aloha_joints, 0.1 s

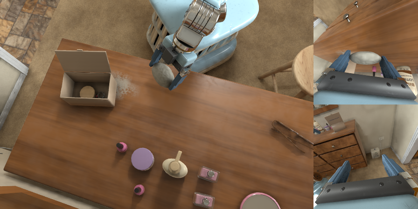R joints 8 -33 -11 113 38 67 107, 343 -279 939, 67 63 -40, 66 -75 -6, 94. L joints 74 -18 34 84 14 72 -32, 408 460 927, 54 6 -84, -17 98 -3, 88. Torso joints 248. Camera 525 754 1679, -7 -28 -96, -88 46 -7
[1.283, -0.320, 0.594, 1.459, 0.238, 1.249, -0.565, 0.93, 0.141, -0.580, -0.196, 1.979, 0.665, 1.166, 1.874, 1.00, 0.248]

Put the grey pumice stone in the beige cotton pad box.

[1.402, -0.233, 0.829, 1.296, 0.151, 1.280, -0.284, 0.83, 0.140, -0.580, -0.197, 1.981, 0.665, 1.165, 1.872, 1.00, 0.249]
